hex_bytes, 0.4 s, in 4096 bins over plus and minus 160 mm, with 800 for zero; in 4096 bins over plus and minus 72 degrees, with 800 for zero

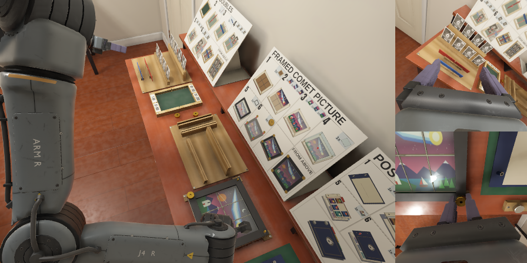R 38 766 160, 0 100 0, 51 0 -86, 24. L -374 635 1012, 76 53 38, 60 -34 -72, 94. Base. Camera 807, 0 78 62, 100 1 0

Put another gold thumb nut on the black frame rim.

8008028418007FF92BD3F800800800800800800000800800800
